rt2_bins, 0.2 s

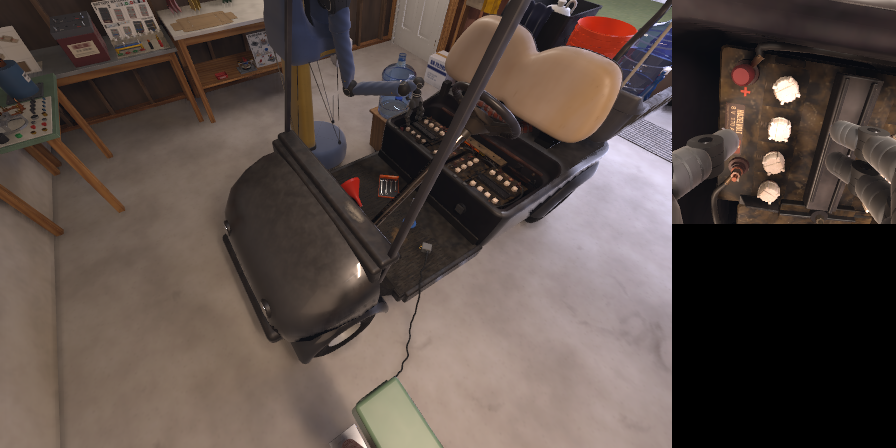R 456 -692 611, 4 -10 -99, 99 13 3, 79, tips 0 -52 176, 15 50 178, -15 50 178. Base. Camera -933 -1978 1822, 29 51 -81, 87 -50 0

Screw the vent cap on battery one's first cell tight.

0 125 107 158 101 118 129 121 128 128 128 128 128 128 128 128 128 128 128 128
